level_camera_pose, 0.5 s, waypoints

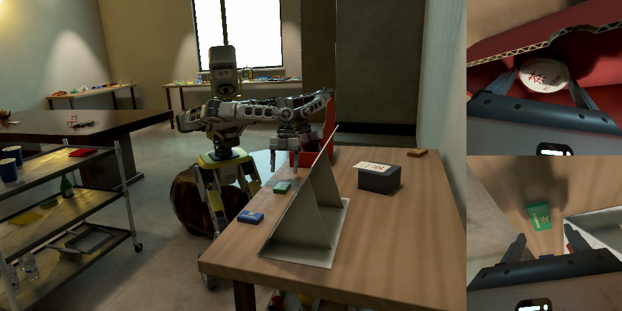R 154 457 1241, -14 94 -31, 92 0 -40, 76. L 322 514 1524, 20 94 -27, 80 0 60, 102. Base. Camera 537, -2 30 96, 100 8 0
R539614560486594469592500460076 L580628631520594473580500560102 B500500500

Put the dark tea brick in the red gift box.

L578583639520590461581508558102
